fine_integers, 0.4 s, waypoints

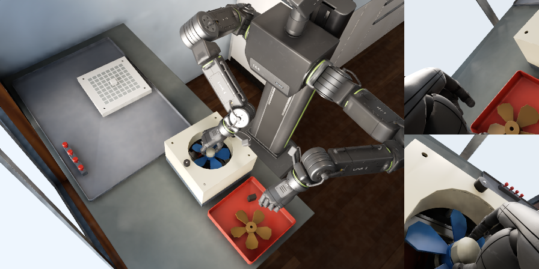R 480 61 118, -1 0 -100, 89 -46 0, 19, tips 14 18 105, 13 61 105, 6 38 52, -8 35 47, -18 35 43. L 502 330 206, 0 0 -100, -97 25 0, 24, tips 12 -14 104, 12 -65 105, 6 -37 62, -8 -34 55, -18 -33 50. Base. Camera 920 417 1138, -39 -36 -85, -73 68 5
47990,6102,11759,-26824,-16346,131,1896,1364,1805,10452,1285,6131,10543,569,3790,5249,-823,3487,4732,-1817,3491,4290,50236,32954,20643,-19170,24859,-54,2399,1239,-1401,10429,1242,-6458,10530,556,-3661,6184,-790,-3405,5505,-1757,-3319,5000,0,0,0

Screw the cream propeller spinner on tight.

47932,6077,11774,-15448,-27300,86,2772,1331,1209,10458,1282,6620,10546,569,3774,5821,-830,3328,5154,-1771,3290,4601,50255,32875,20653,-19168,24854,-30,2455,1252,-1354,10434,1247,-6517,10533,557,-3662,6195,-795,-3403,5511,-1740,-3322,5009,-7,9,3
